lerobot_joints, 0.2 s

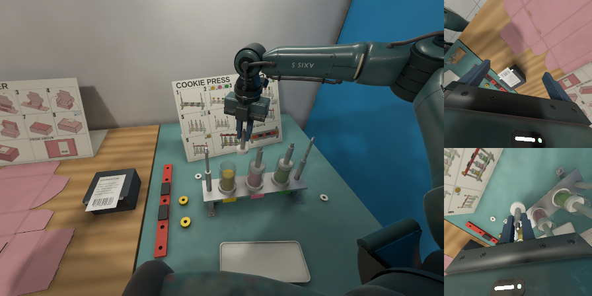R joints 108 44 -107 94 -78 84 -92, 495 -229 184, 0 0 -100, -66 -75 0, 15. L joints 119 63 -100 99 -74 104 -24, 432 340 295, 0 0 -100, 88 48 0, 110. Torso joints 376. Base. Head -19 41. Camera 109 -27 512, 71 -24 -66, -33 -95 0
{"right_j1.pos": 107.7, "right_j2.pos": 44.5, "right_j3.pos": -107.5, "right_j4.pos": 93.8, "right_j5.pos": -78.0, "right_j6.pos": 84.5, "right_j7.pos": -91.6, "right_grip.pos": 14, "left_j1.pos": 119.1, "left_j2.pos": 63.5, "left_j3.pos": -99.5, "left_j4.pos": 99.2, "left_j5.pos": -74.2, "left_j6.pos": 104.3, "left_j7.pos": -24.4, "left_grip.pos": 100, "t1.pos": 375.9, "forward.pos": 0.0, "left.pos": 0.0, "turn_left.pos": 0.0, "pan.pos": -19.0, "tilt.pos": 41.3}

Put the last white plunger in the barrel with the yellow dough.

{"right_j1.pos": 111.8, "right_j2.pos": 42.6, "right_j3.pos": -105.9, "right_j4.pos": 98.9, "right_j5.pos": -74.5, "right_j6.pos": 86.9, "right_j7.pos": -84.9, "right_grip.pos": 7, "left_j1.pos": 119.2, "left_j2.pos": 63.4, "left_j3.pos": -99.5, "left_j4.pos": 99.2, "left_j5.pos": -74.2, "left_j6.pos": 104.3, "left_j7.pos": -24.4, "left_grip.pos": 100, "t1.pos": 375.4, "forward.pos": -0.2, "left.pos": 0.3, "turn_left.pos": 0.0, "pan.pos": -19.2, "tilt.pos": 41.3}
